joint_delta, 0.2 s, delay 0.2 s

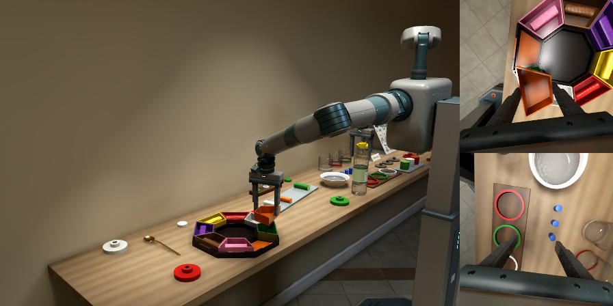R joints 62 64 -78 124 -107 86 -31, 464 -338 123, 0 0 -100, 100 0 0, 95. L joints 61 97 -87 108 85 -64 -59, 356 635 112, 0 0 -100, 95 31 -1, 76. Torso joints 856. Base. Camera -639 1829 764, 68 -68 -26, -71 -71 -1

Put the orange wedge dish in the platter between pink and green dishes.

R499499499498499499499500 L526524422390550554173496 T502 B500500500
